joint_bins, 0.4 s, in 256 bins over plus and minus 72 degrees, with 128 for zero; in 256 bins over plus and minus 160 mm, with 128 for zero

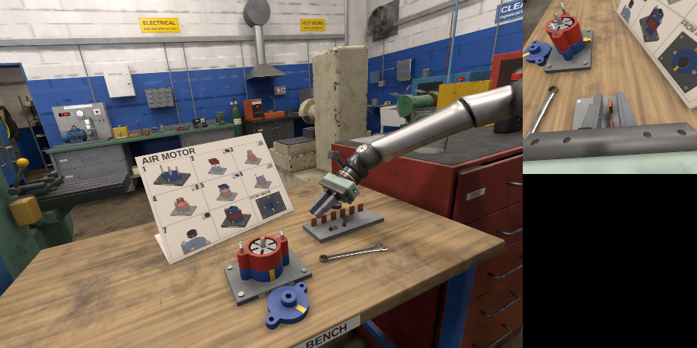R joints 108 60 61 92 9 39 90, 408 -493 57, 80 18 -57, 22 -97 0, 20. Torso joints 464. Base. Camera 623 102 377, -11 -95 -29, -98 15 -11

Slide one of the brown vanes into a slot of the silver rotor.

127 130 127 128 128 126 127 47 128 128 128 128
